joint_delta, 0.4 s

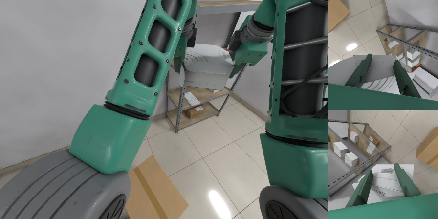R joints -3 55 59 24 50 -143 -22, 654 -234 1371, 47 -9 -88, -85 20 -48, 55. L joints -24 93 7 28 134 122 57, 694 -59 1372, 47 -13 -88, 85 -20 48, 56. Torso joints 335. Base. Head 0 47. Camera 280 0 1558, 68 0 -73, 0 -100 0

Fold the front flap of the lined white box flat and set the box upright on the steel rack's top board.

R497495503501505509498499 L496496498504506498513499 T541
